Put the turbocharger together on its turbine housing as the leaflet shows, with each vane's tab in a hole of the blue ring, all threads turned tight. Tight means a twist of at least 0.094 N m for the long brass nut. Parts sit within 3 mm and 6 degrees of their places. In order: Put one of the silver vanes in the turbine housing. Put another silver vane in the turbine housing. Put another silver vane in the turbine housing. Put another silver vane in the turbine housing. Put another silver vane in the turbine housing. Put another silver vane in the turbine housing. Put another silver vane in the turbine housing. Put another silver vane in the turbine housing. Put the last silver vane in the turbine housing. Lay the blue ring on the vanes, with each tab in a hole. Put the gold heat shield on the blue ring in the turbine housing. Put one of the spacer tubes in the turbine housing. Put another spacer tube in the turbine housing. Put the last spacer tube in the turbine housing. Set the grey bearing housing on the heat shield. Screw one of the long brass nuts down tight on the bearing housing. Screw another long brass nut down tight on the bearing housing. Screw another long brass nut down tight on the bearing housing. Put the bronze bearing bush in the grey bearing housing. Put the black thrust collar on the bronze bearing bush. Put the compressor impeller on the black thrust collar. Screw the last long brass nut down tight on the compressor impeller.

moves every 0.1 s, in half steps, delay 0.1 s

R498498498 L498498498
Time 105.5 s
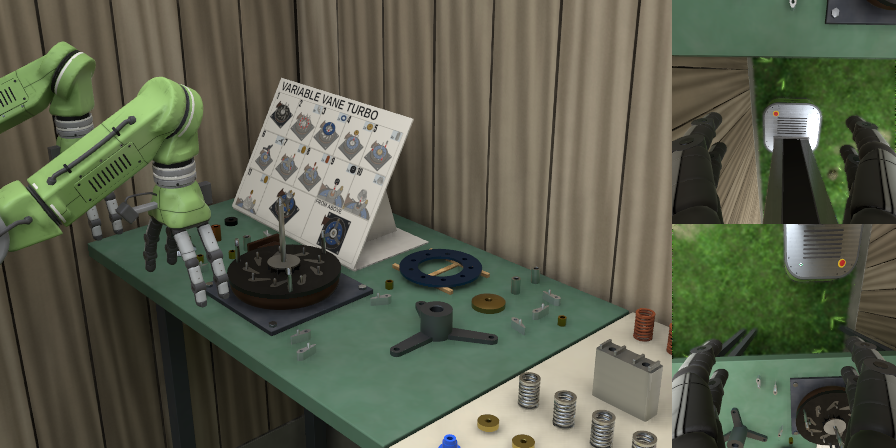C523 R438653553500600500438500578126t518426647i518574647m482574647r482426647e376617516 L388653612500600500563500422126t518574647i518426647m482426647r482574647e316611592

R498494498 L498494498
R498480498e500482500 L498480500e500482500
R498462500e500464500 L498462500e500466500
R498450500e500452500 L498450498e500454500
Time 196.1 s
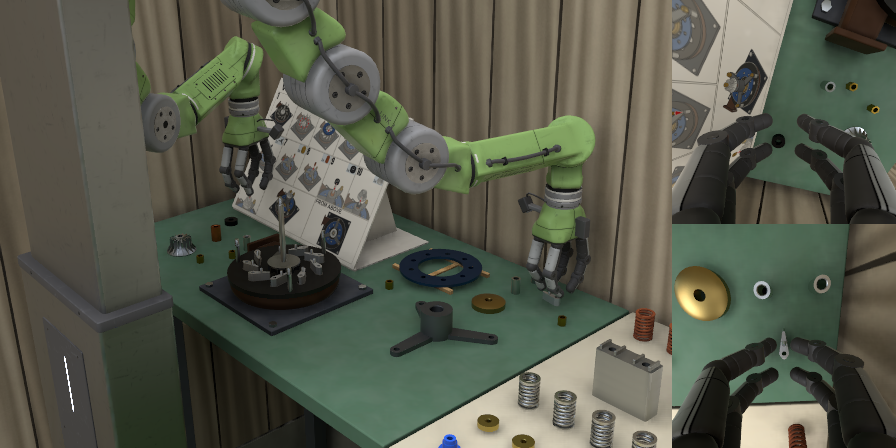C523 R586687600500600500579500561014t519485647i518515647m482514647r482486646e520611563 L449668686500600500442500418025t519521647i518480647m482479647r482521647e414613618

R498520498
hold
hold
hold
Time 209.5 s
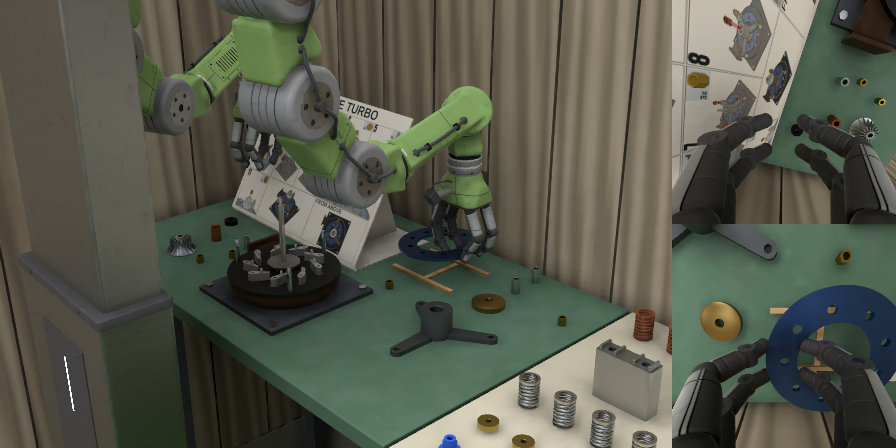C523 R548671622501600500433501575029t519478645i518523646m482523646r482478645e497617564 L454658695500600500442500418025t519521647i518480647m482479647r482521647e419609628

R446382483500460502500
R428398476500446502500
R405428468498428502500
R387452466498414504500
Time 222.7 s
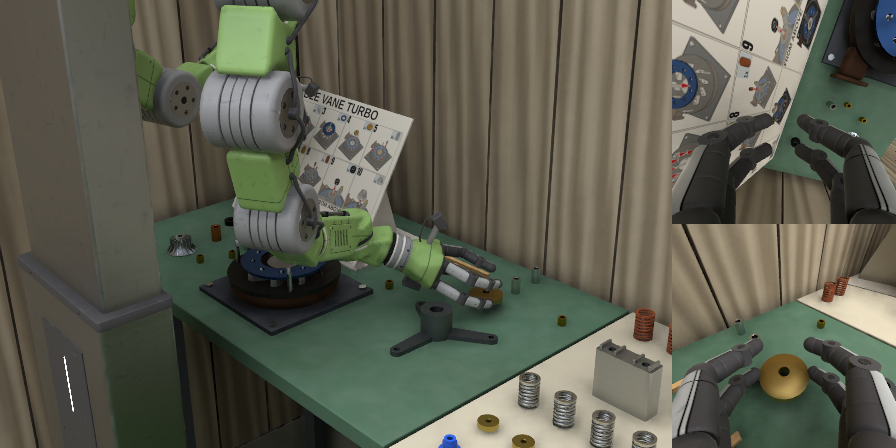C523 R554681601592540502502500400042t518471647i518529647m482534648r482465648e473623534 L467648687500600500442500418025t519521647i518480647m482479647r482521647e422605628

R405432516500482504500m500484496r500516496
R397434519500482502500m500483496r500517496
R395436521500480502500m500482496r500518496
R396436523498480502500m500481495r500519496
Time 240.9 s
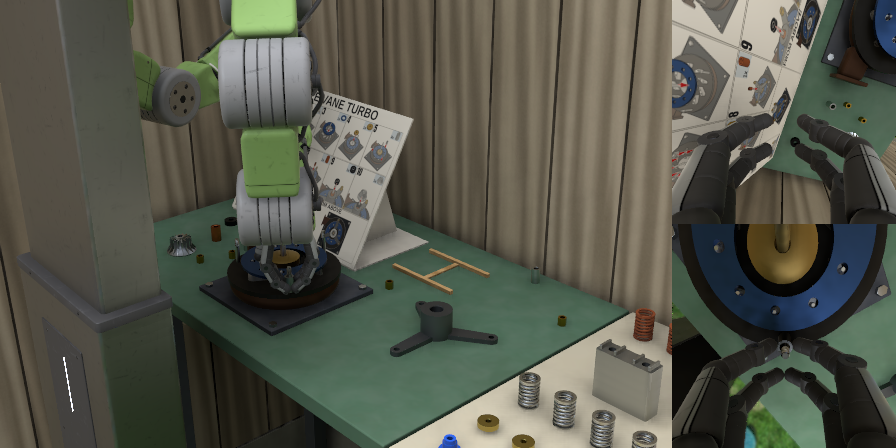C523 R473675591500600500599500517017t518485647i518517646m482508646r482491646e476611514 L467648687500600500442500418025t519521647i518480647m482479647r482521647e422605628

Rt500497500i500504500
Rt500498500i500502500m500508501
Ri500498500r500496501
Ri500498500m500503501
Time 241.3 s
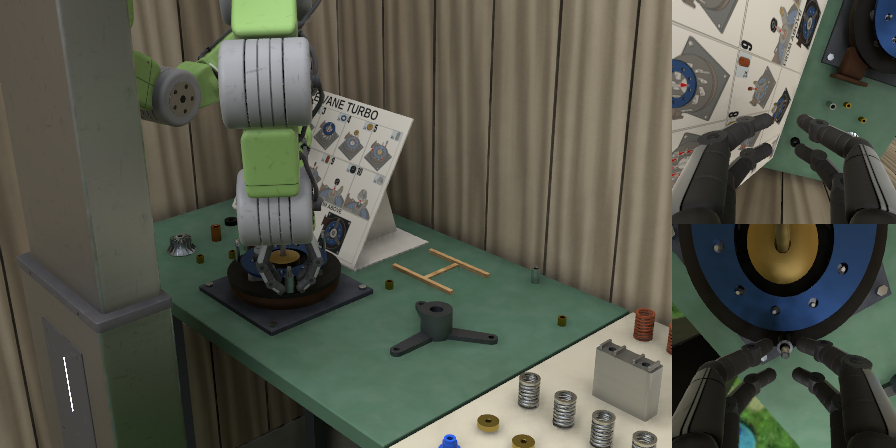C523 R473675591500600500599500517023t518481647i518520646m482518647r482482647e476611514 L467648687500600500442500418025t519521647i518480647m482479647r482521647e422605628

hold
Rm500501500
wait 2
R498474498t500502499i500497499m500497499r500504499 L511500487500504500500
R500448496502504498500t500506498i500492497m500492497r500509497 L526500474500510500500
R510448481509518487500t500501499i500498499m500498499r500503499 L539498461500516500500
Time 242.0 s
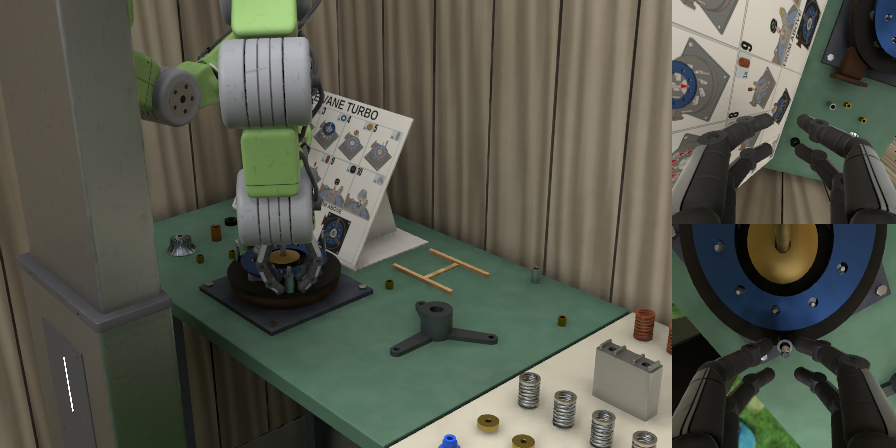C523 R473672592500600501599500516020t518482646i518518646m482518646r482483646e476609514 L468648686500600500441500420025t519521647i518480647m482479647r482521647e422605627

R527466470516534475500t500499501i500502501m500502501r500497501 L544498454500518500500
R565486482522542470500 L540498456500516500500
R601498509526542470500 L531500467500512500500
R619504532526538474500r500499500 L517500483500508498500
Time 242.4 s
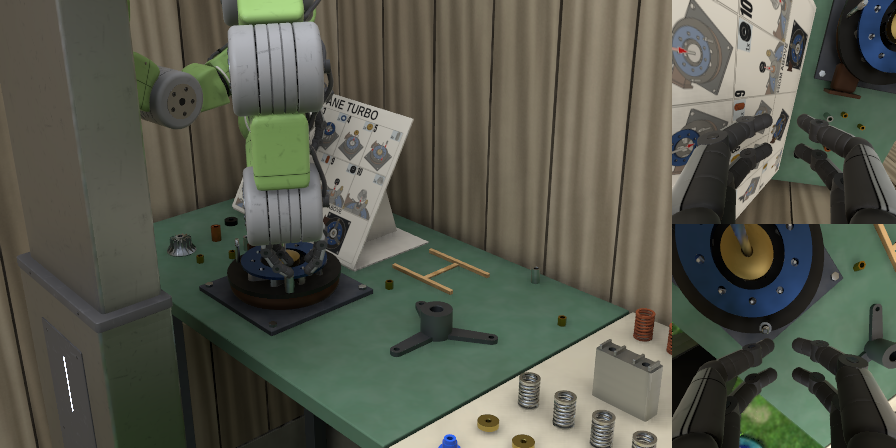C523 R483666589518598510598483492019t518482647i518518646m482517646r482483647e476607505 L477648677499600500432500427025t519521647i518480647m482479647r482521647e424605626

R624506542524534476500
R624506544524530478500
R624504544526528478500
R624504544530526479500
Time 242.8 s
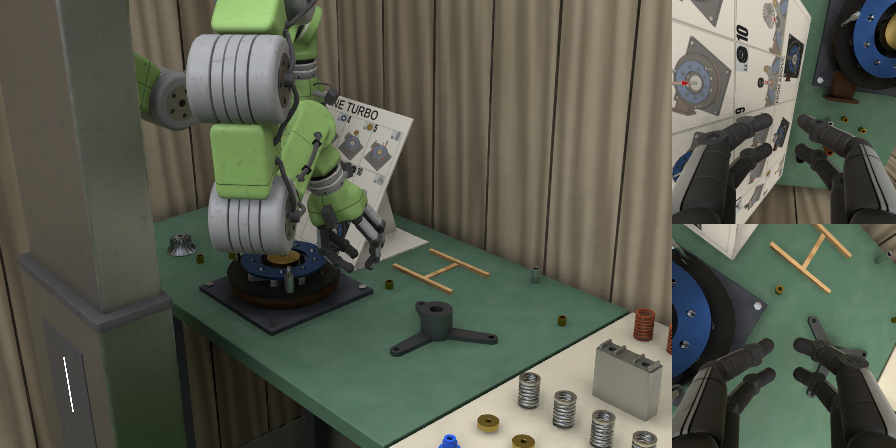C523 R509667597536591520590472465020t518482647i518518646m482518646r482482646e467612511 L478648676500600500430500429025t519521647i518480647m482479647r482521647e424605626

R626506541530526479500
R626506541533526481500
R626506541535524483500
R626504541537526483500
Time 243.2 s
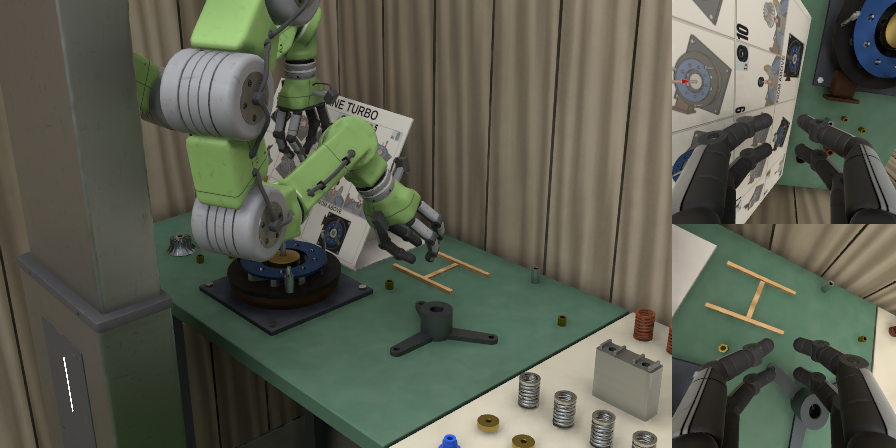C523 R536668606552580531577472443020t518482647i518518646m482518646r482482646e464618522 L478648676500600500430500429025t519521647i518480647m482479647r482521647e424605626

R624504542539528485500
R624506544541528484500
R624510542541530486500
R618516540541530488500
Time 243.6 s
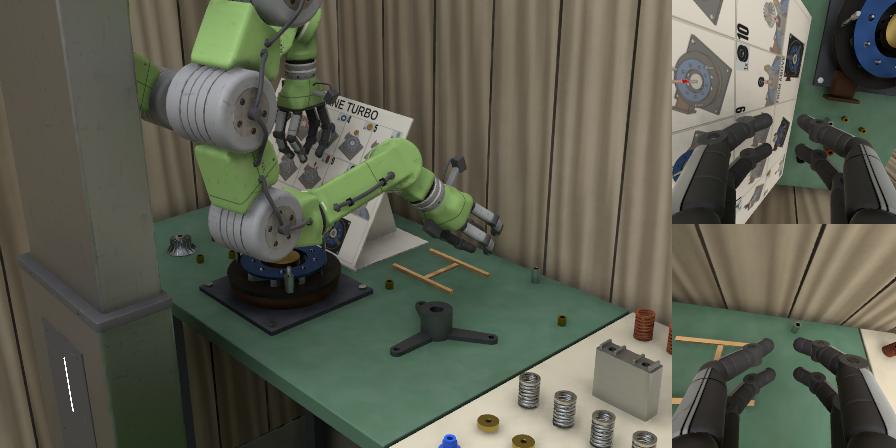C523 R562669615566564539562483423020t518482647i518518646m482518646r482482646e471623535 L478648676500600500430500429025t519521647i518480647m482479647r482521647e424606626

R605524535539528489500
R572534524527520492500
R539538513516510497500
R514526503508504497500
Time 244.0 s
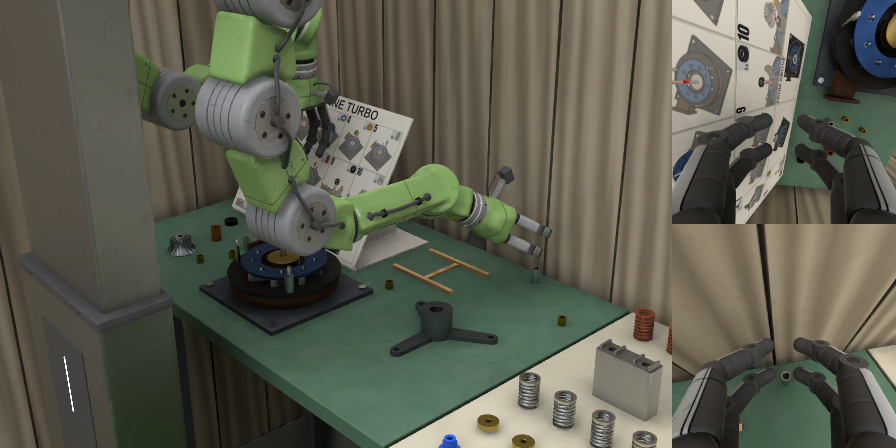C523 R581674622576551540547499412020t518482647i518518646m482518646r482482646e480626544 L478648676500600500430500429025t519521647i518480647m482479647r482521647e423605626

R502510500
hold
hold
R500514498
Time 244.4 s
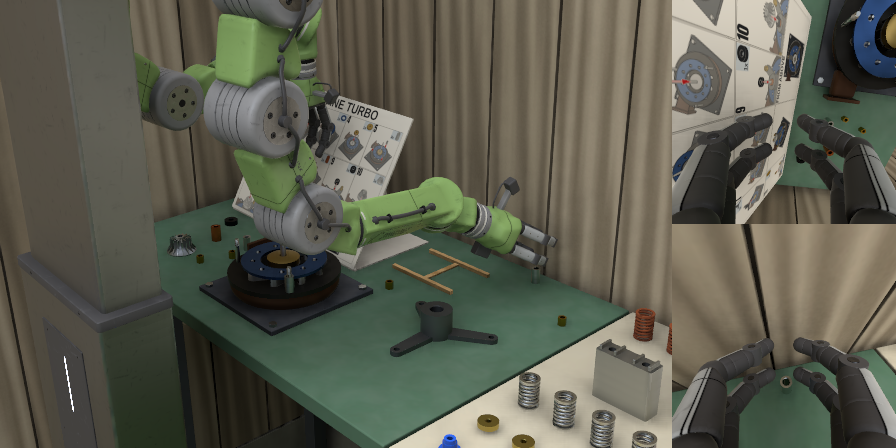C523 R582677622577550540546500411020t518482647i518518646m482518646r482482646e481626545 L478648676500600500430500429025t519521647i518480647m482479647r482521647e423605626

R500528498
R500534496
R498528498
R498516498
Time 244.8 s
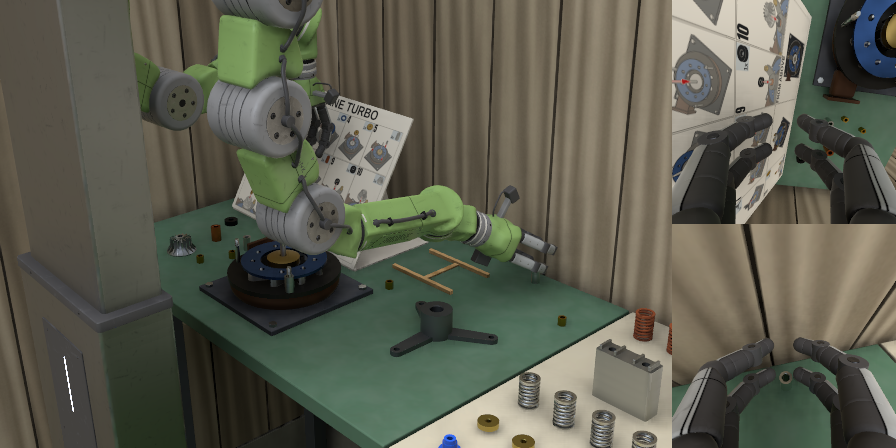C523 R583682622577550540546500411020t518482647i518518646m482518646r482482646e482627546 L478648676500600500430500429025t519521647i518480647m482479647r482521647e423605626

hold
R498500498
hold
hold
Rt500503500i500498500m500498500r500502500
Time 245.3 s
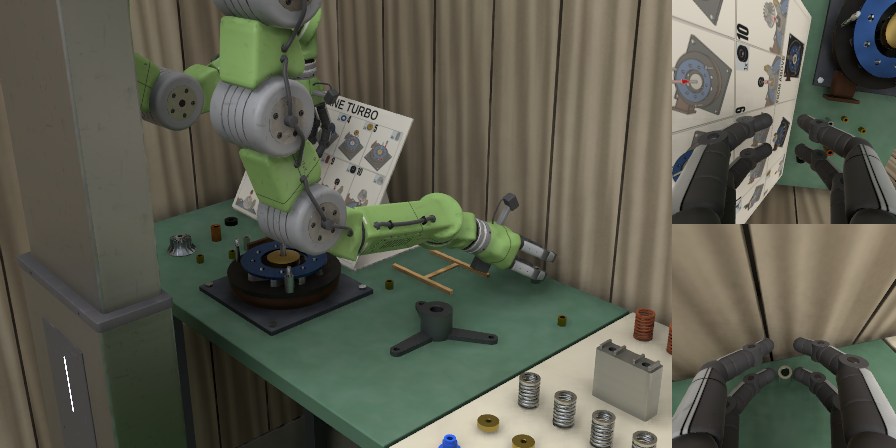C523 R582684622577550540546500411020t518482647i518518646m482518646r482482646e482627546 L478648676500600500430500429025t519521647i518480647m482479647r482521647e423605626

Rt500505500i500496500m500495500r500505500
Rt500505500i500496500
Rt500505500i500496500m500495500r500505500
Rt500505500i500496500m500500499r500500499
Rt500505500i500496500m500500499r500500499
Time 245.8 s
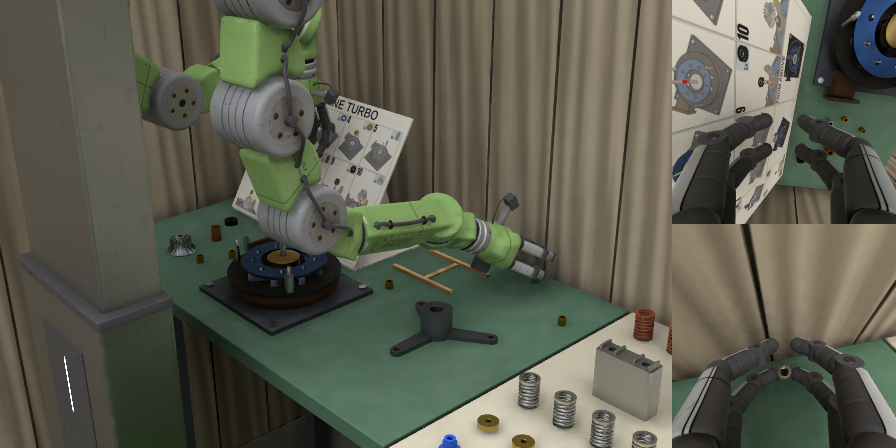C523 R582684622577550540546500411009t518489647i518514646m482515647r482486647e482627546 L478648676500600500430500429025t519521647i518480647m482479647r482521647e423605626

Rt500505500i500495500
Rt500505500i500495500
Ri500495500m500501500r500499500
Ri500495500
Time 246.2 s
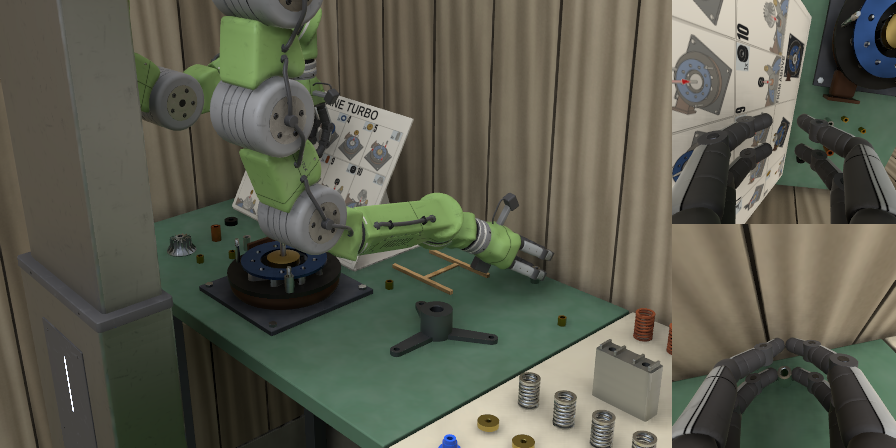C523 R582684622577550540546500411000t518495647i518509647m482516646r482485646e482627546 L478648676500600500430500429025t519521647i518480647m482479647r482521647e423605626

Rt500503498i500496498m500496499r500504499
Rt500505497i500495497m500494498r500506498
Rt500505498i500495497
Rr500505499
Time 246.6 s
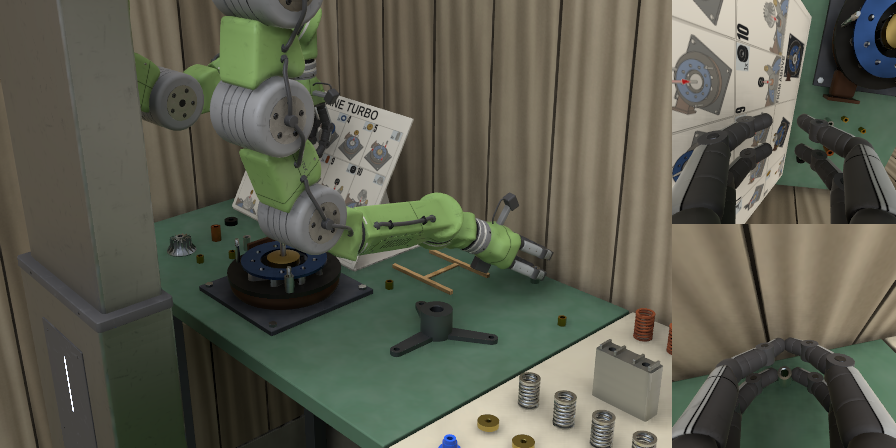C523 R582684622577550540546500411000t518496646i518508646m482515646r482486646e482627546 L478648676500600500430500429025t519521647i518480647m482479647r482521647e423605626

Rm500495499
R498494498 L498498502
R492476501500502500500 L494490523
R482456502t500503498i500495498 L492482547
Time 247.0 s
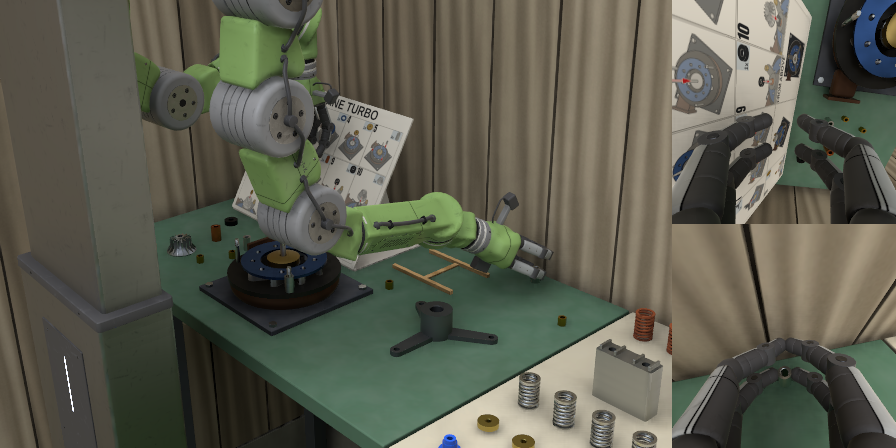C523 R582682622577550540546500411000t518496647i518508647m482514646r482486646e481627545 L478647678500600500430500429025t519521647i518480647m482479647r482521647e424605626

R458444508500504502500 L488472571
R437444511500508502500 L485468584
R435452514500508500500i500496498 L487470577
R447466511500508500500 L489478559
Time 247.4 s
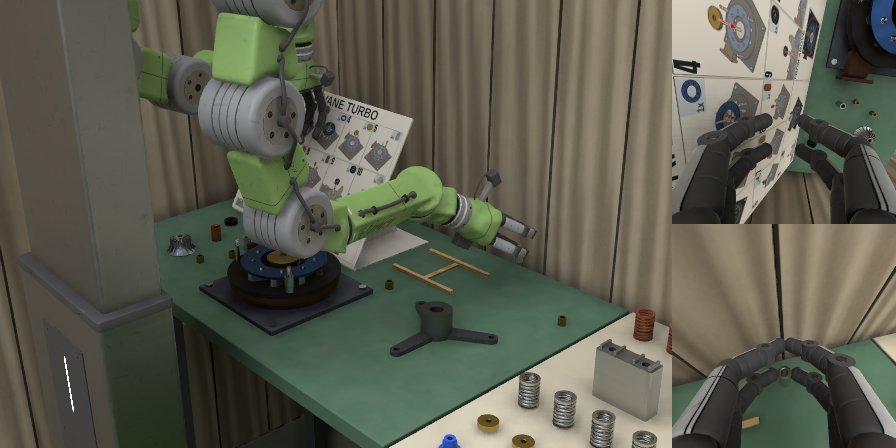C523 R571671624578550537542500409000t518496646i518508646m482514646r482486646e476626541 L476642694500600499430500429025t519521647i518480647m482479647r482521647e429600636

R470482505 L495488531
Rt500502498
hold
Rt500502499
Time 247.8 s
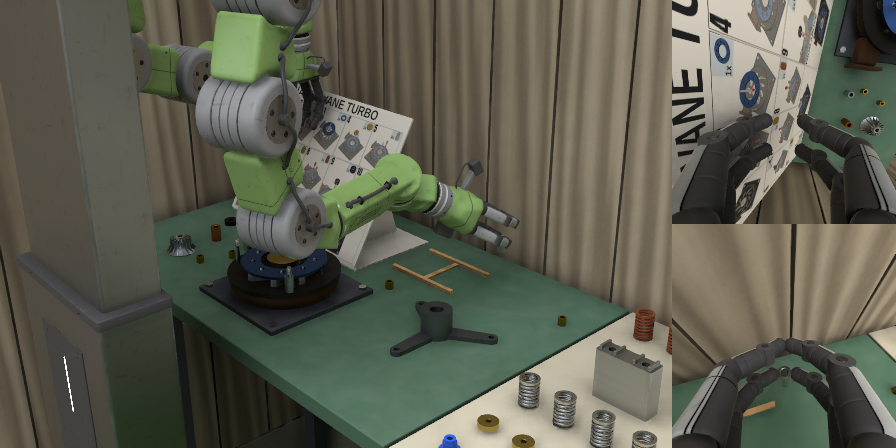C523 R568669625579551535540500408000t518495646i518508646m482514646r482486646e475626540 L475641698500600500430500429025t519521647i518480647m482479647r482521647e430599639

R498498498
L498498498
Rt500503499
B498501500
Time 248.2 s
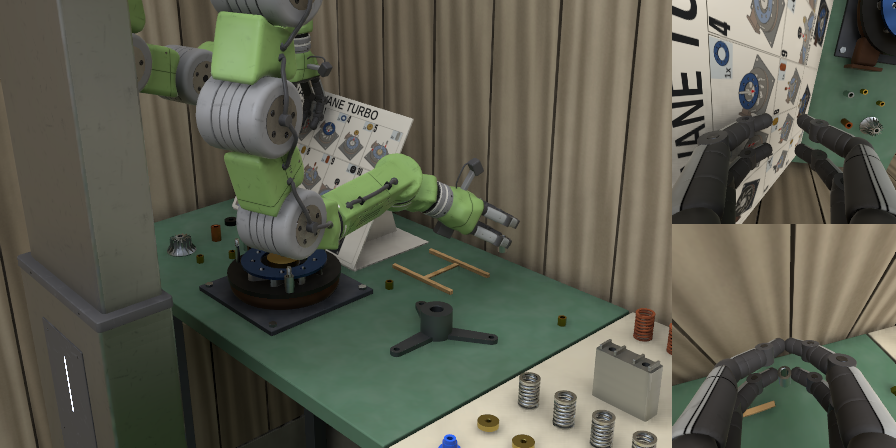C523 R568669625579551535540500408000t518495646i518508646m482514646r482486646e475626540 L475640698500600500430500429025t519521647i518480647m482479647r482521647e430599639

B490506500
B477513500
B465519500
B456524500
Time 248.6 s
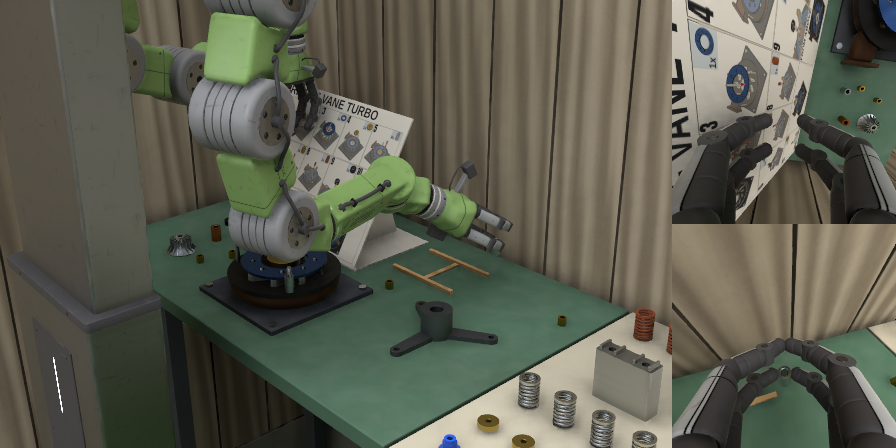C523 R560670623578551535540501408000t518495646i518508646m482514646r482486646e466626537 L468641696499600500430500429025t519521647i518480647m482479647r482521647e421599637

B449528500
B444531500
B442532500
B444531500
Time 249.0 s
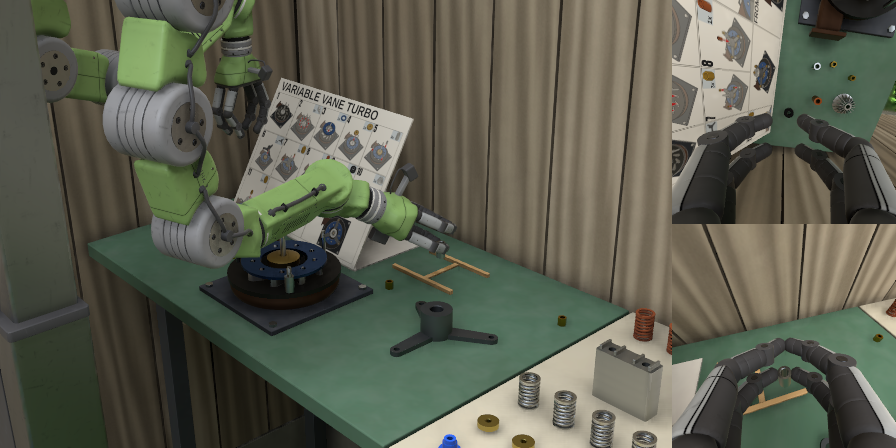C523 R533669619579550535540500408000t518495646i518508646m482514646r482486646e441626533 L440640691500600500430500429025t519521647i518480647m482479647r482521647e396599632

B449528500
B455524500
Rt500502499 B464520500
Ri500497499 B475514500
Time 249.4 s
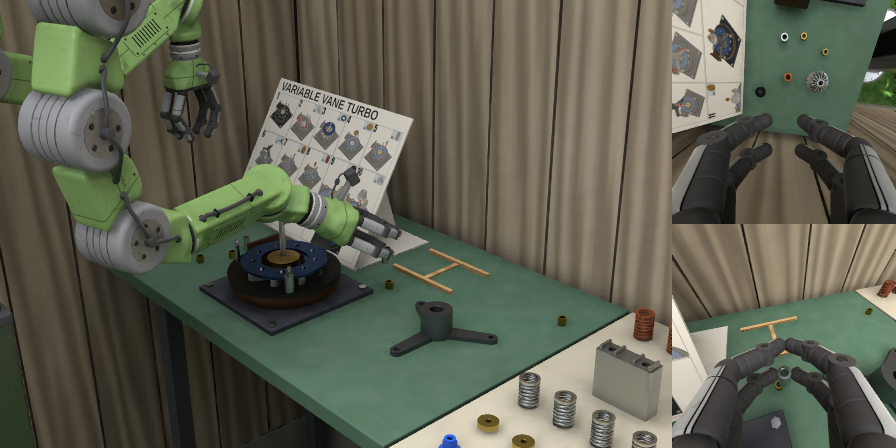C523 R511669615579550535540500408000t518495646i518508646m482514646r482486646e420626530 L419640688501600500430500429025t519521647i518480647m482479647r482521647e375599629

B488507500
hold
hold
hold
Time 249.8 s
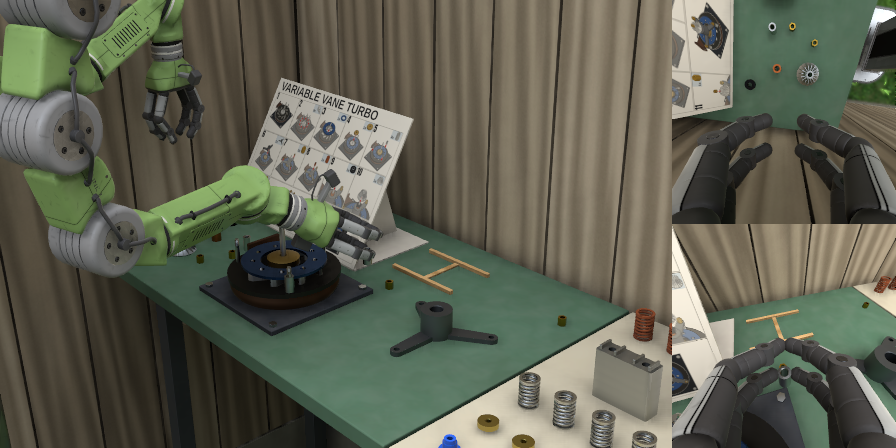C523 R508669614579550535540500408000t518495646i518508646m482514646r482486646e416626529 L416640687500600500430500429025t519521647i518480647m482479647r482521647e371599628

hold
hold
hold
hold
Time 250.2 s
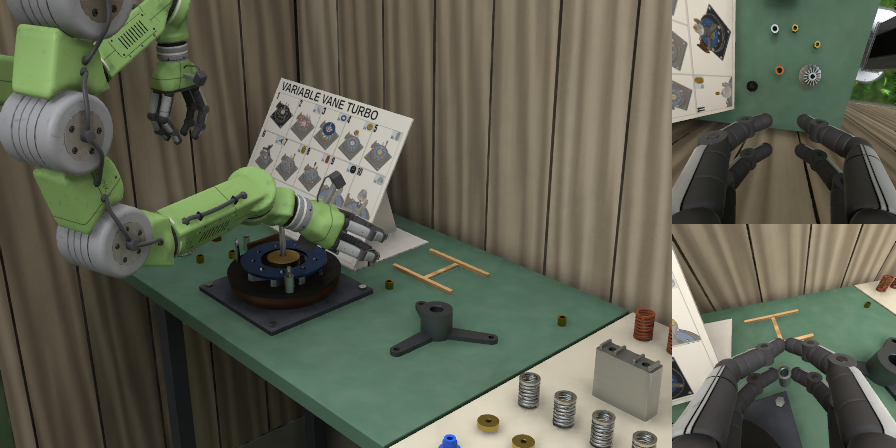C523 R508669614579550535540501408000t518495646i518508646m482514646r482486646e416626529 L416640687500600500430500429025t519521647i518480647m482479647r482521647e371599628

hold
hold
hold
hold
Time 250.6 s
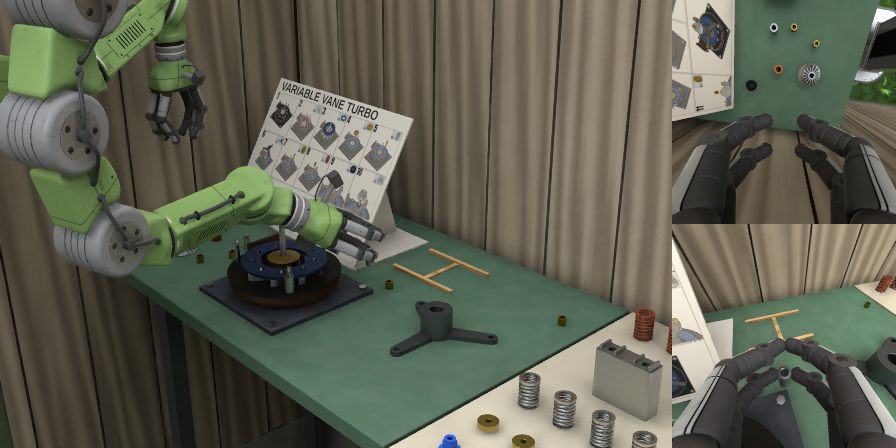C523 R509669615579551535540500408000t518495646i518508646m482514646r482486646e416626529 L416641688500600500430500429025t519521647i518480647m482479647r482521647e371599628

hold
hold
hold
hold
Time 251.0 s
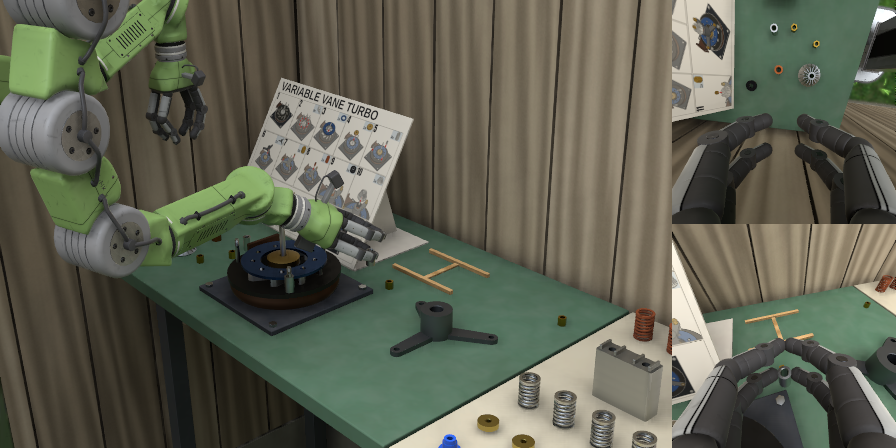C523 R508669614579550535540501408000t518495646i518508646m482514646r482486646e416626529 L416640687500600500430500429025t519521647i518480647m482479647r482521647e371599628

hold
R494476495
R485452487500502500500
R459440469500504500500
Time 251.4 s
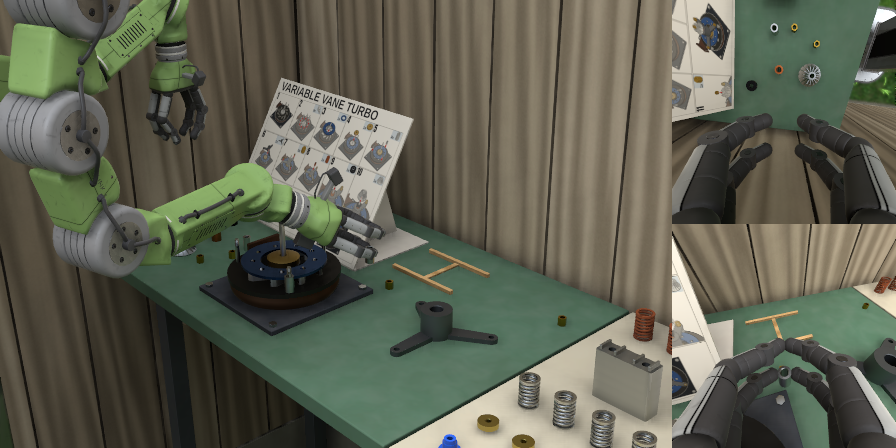C523 R507665614579551535540501408000t518495646i518508646m482514646r482486646e415625528 L416641688500600500430500429025t519521647i518480647m482479647r482521647e371599628

R434444452500506500500
R412458435500508500500
R402474432500510500500i500496498
R391488441498512500500
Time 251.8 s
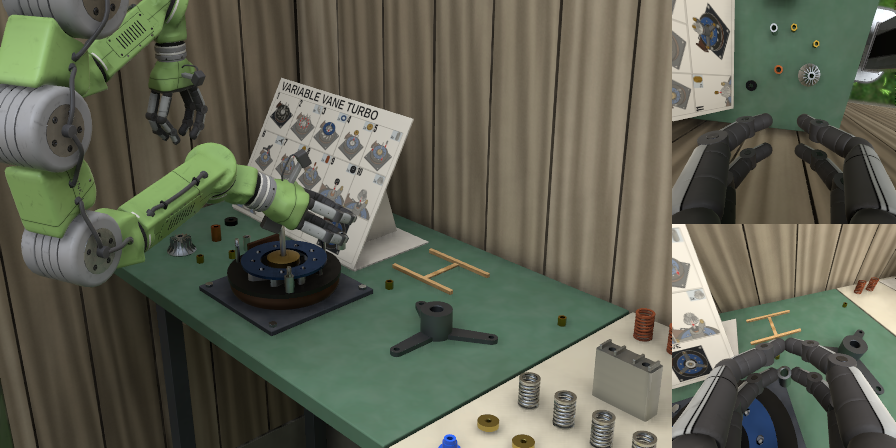C523 R490656602580551531535501406000t518495646i518508646m482514646r482486647e409622512 L416640687500600500430500429025t519521647i518480647m482479647r482521647e371599628

R386494462498514500500
R388494502500516498500t500503499
R393494541500516498500
R404494578500514500500
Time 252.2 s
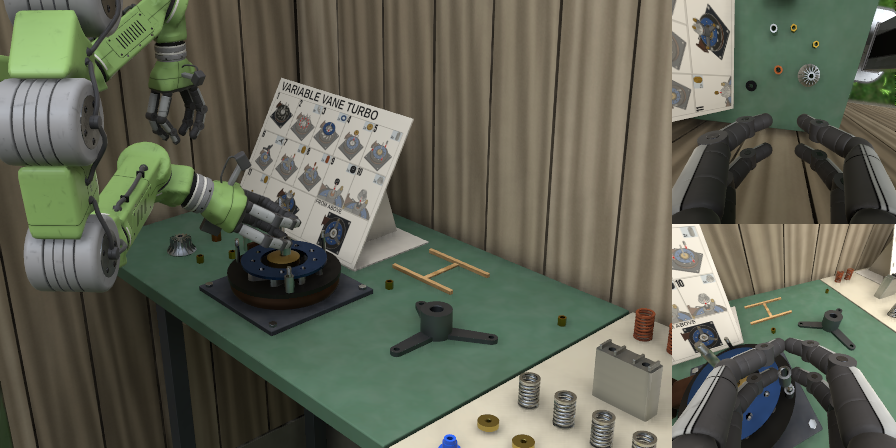C523 R468655600583550522526500403000t518495646i518508646m482514646r482486647e416621510 L416640687500600500430500429025t519521647i518480647m482479647r482521647e371599628

R418496599500512500500
R429500602500510500500
R436504594500510500500
R454512568
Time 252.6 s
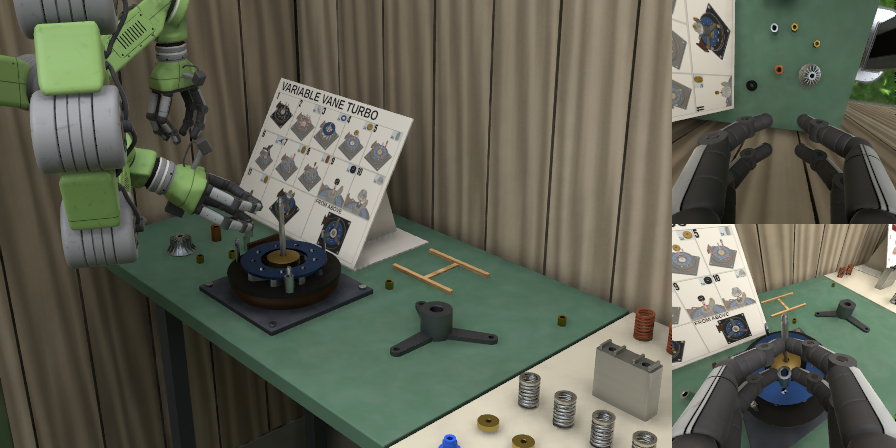C523 R453655621585550515518500402000t518495646i518508646m482514646r482486647e415623535 L416641688500600500430500429025t519521647i518480647m482479647r482521647e371599628

R473520540500504502500t500502499
R489516513
R496506502i500497499
hold
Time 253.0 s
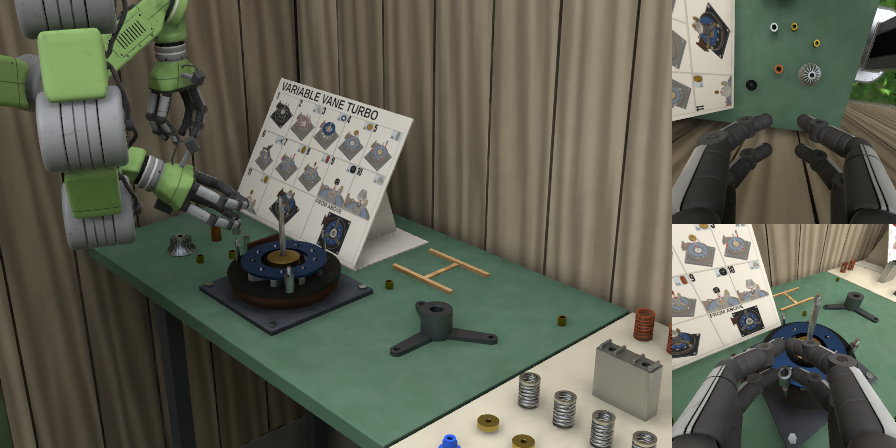C523 R449658626586550514516500401000t518495646i518508646m482514646r482486647e413623542 L416640688500600500430500429025t519521647i518480647m482479647r482521647e371599628

hold
R500506496
R498514496
R498516496
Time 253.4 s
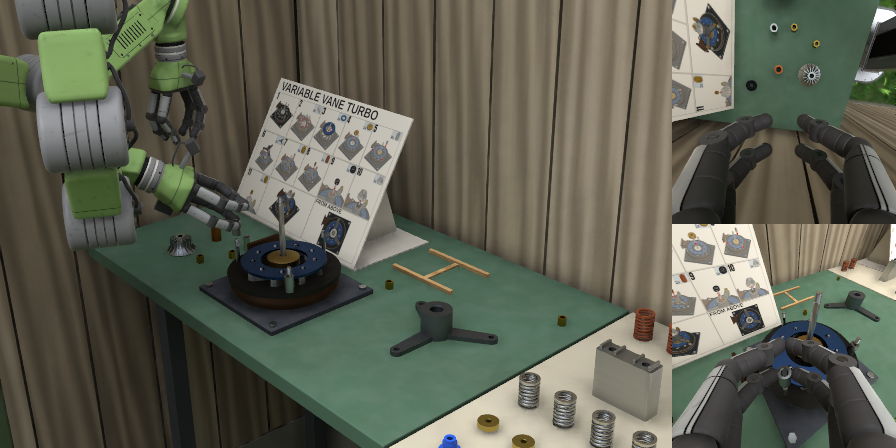C523 R449659626585550514516500401000t518495646i518508646m482514646r482486647e413623542 L416640688500600500430500429025t519521647i518480647m482479647r482521647e371599628

R500516498
R500524498
R500536498
R500542498
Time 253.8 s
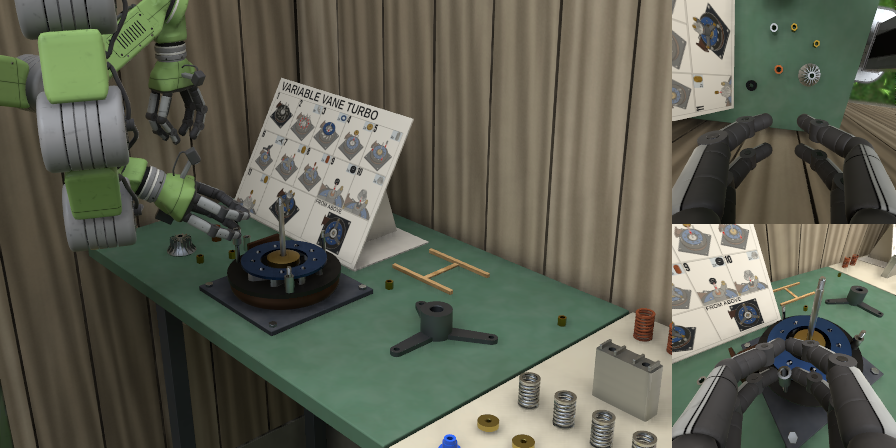C523 R449665626585550514516500401000t518495646i518508646m482514646r482486647e413623543 L416640688500600500430500429025t519521647i518480647m482479647r482521647e371599628

R500540498
R498530496
R498520496
hold
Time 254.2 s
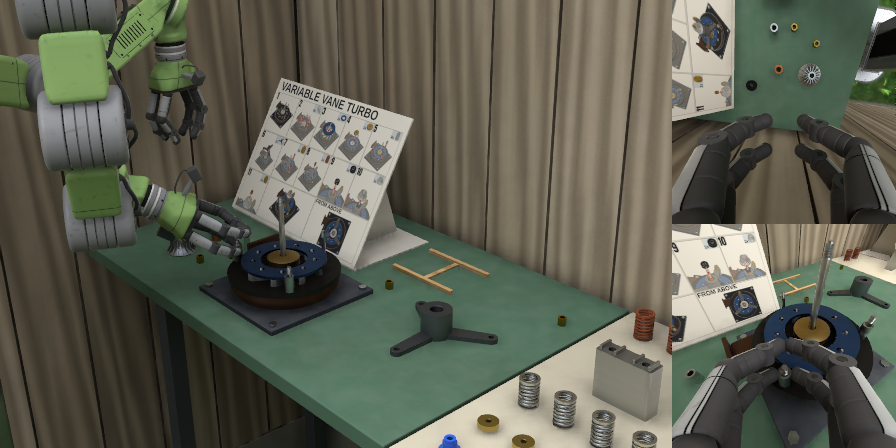C523 R449672626585550514516500401000t518495646i518508646m482514646r482486647e412624544 L416640688500600500430500429025t519521647i518480647m482479647r482521647e371599628

R500502498
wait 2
Rt500501499i500498499m500496499r500504499
Rt500494500i500504500m500500499r500500499
Rt500487501i500510501m500503500r500496500
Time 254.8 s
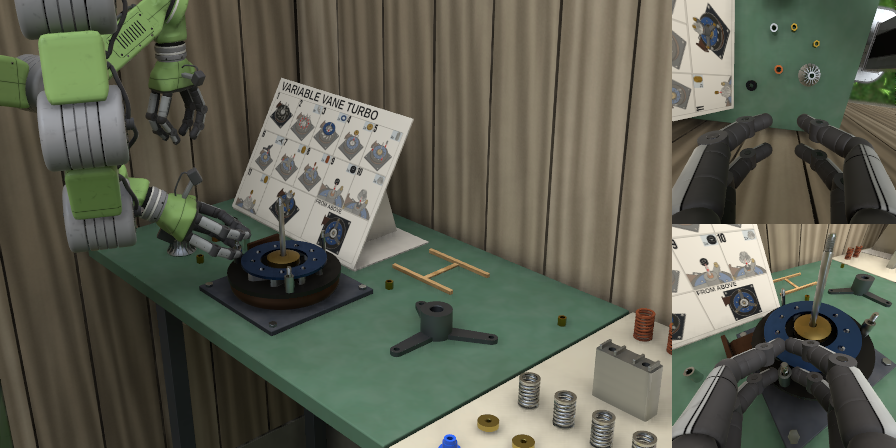C523 R449672626585550514516500401000t518494646i518509646m482515647r482486646e412624544 L416640688500600500430500429025t519521647i518480647m482479647r482521647e371599628

Rt500486501i500512501m500504500r500495500
Rm500504500r500495500
Ri500504500r500497500
Rm500501500r500499500
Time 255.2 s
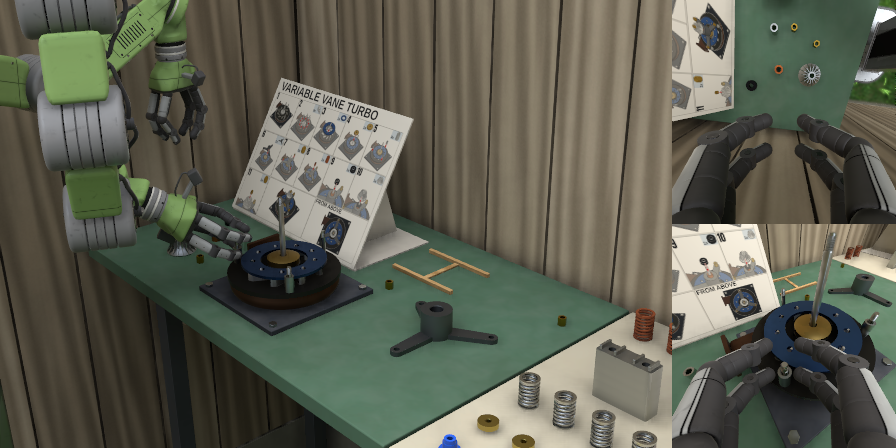C523 R449672626585550514516500401022t518481647i518519647m482519646r482481646e412624544 L416640688500600500430500429025t519521647i518480647m482479647r482521647e371599628

hold
Rt500501500i500499500
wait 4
R500498496
hold
hold
hold
R500472498 L515512489500520500500
R501446492500500502500 L532530479500544500500
R513428467497500512500 L552548469500568500500
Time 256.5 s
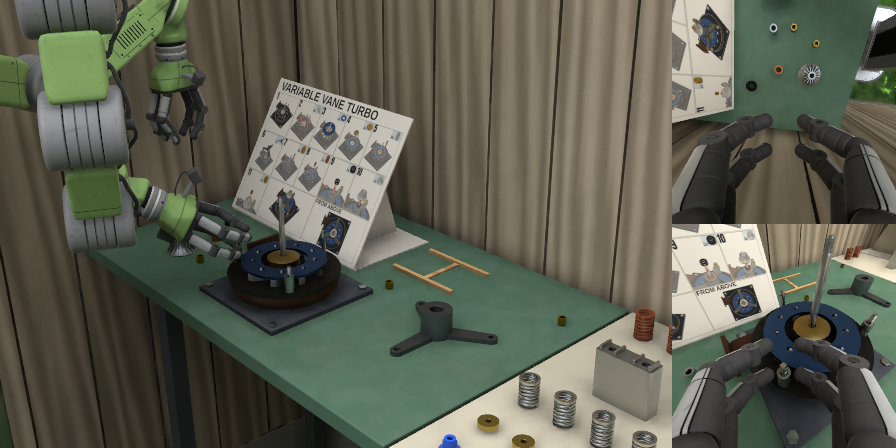C523 R449668626585550514516500401022t518481647i518519647m482519646r482481646e413624542 L418642687500600500424500436025t519521647i518480647m482479647r482521647e372600628

R531430437494500527500 L563560460502586500500
R546448408493500539500 L572566456502596500500
R557472393492500547500 L574570453500600498500
R565488394490502549500 L576572455500602498500
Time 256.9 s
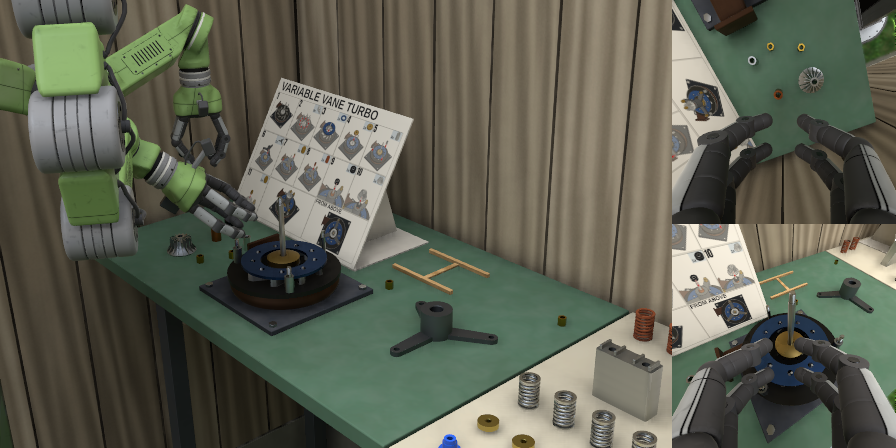C523 R455657612572568513517500401022t518481647i518519647m482519646r482481646e416622525 L431655679499600500400499491025t519521647i518480647m482479647r482521647e377604627

R574494407490502551500 L574574455502602498500
R584498425490502551500e485494487 L573574458502598498500e536504497
R595498442490500551500 L565574462500590498500
R611498460488500549500 L546566474500566496500
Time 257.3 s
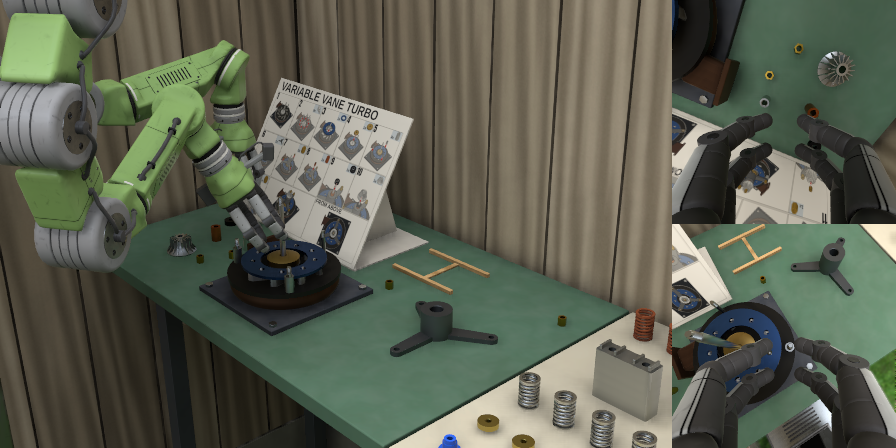C523 R471657594542590508517501401022t518481647i518519647m482519646r482481646e413619524 L447671670499600500419499558025t519521647i518480647m482479647r482521647e385605627

R620502474490500549500 L527554486500540496500
R617520480492500545500 L511530493
R603536483493500539500
R565546486494500527500
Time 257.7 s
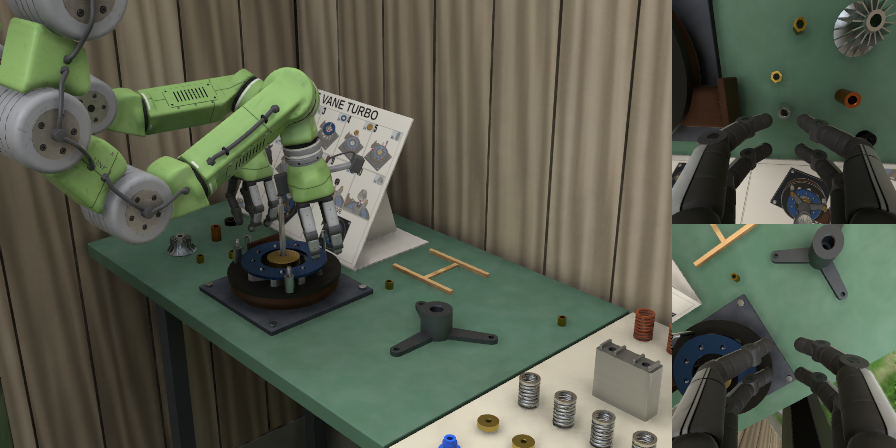C523 R494660589509600502517500401022t518481647i518519647m482519646r482481646e432615541 L452680668500600500436500577025t519521647i518480647m482479647r482521647e387607627

R529544491497500512500
R506530496 L496498498500502500500
hold
R496500500
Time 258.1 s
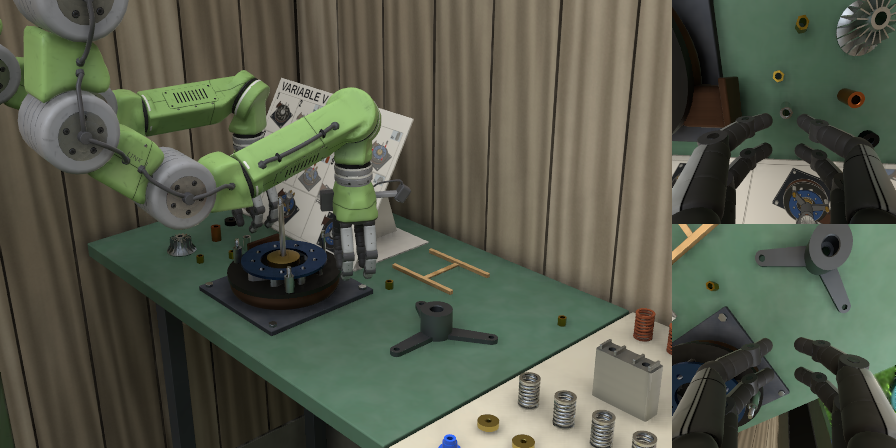C523 R500668587499600500517500401022t518481647i518519647m482519646r482481646e437614544 L452680667500600500437500577025t519521647i518480647m482479647r482521647e387607626

hold
hold
hold
hold
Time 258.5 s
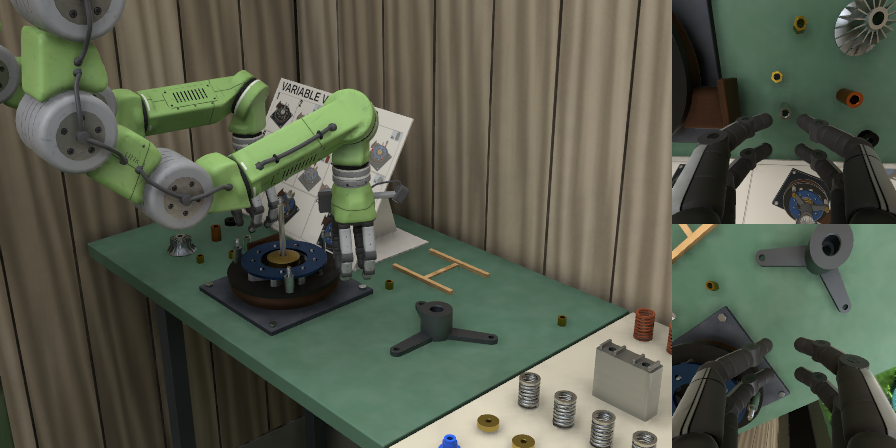C523 R500668587500600500517500401022t518481647i518519647m482519646r482481646e437615543 L452680668500600500437500577025t519521647i518480647m482479647r482521647e387607627

R498500500
hold
R498498500
hold
hold
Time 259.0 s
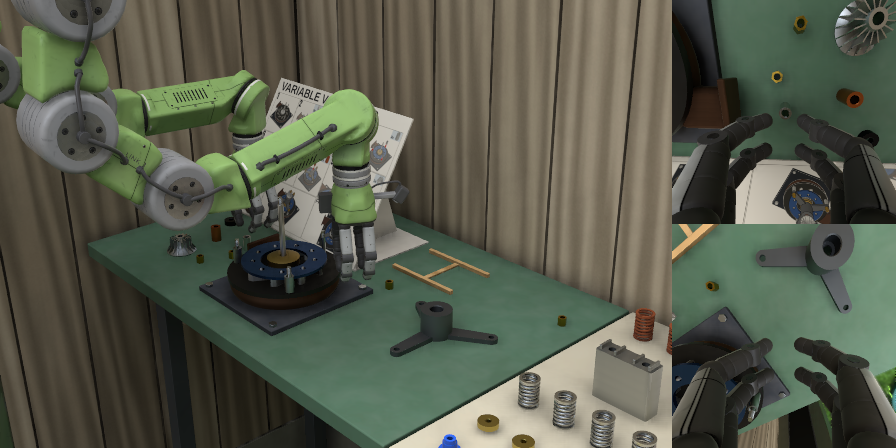C523 R500668588500600500517500401022t518481647i518519647m482519646r482481646e437615544 L452680667500600500437500577025t519521647i518480647m482479647r482521647e387607627

L498514498
L496528498
L496532498
L498528500
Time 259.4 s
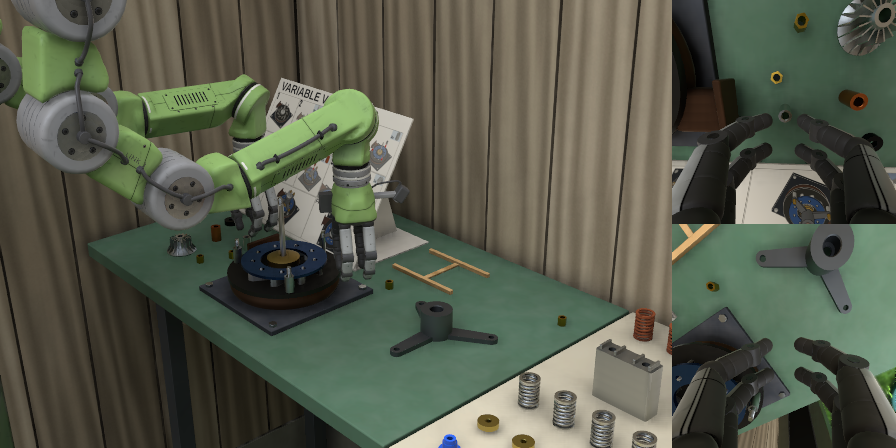C523 R500668588500600500517500401022t518481647i518519647m482519646r482481646e437615544 L452684667500600500437500577025t519521647i518480647m482479647r482521647e387608627

L498518500
hold
hold
hold
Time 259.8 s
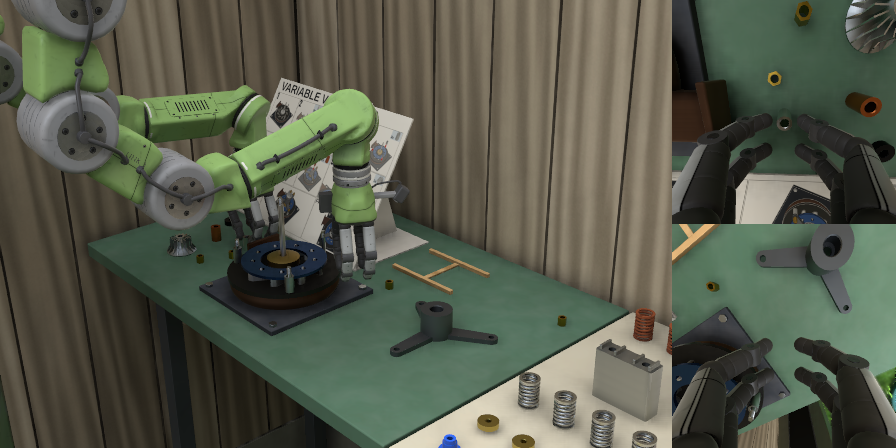C523 R500668588500600500517500401022t518481647i518519647m482519646r482481646e437615544 L452687668500600500437500577025t519521647i518480647m482479647r482521647e388609627

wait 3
L496498498
hold
hold
L498498500
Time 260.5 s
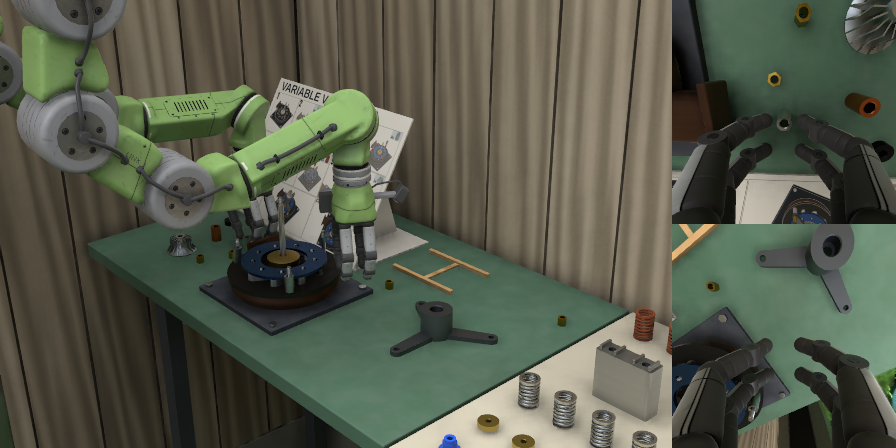C523 R500668588500600500517500401022t518481647i518519647m482519646r482481646e437615544 L451687667500600500437500577025t519521647i518480647m482479647r482521647e387609627

Lt500497500i500503500m500503500r500497500
Lt500495500i500506500m500506500r500494500
Lt500495500
Lt500495500i500506500m500506500r500494500
Lt500495500i500506500m500506500r500494500
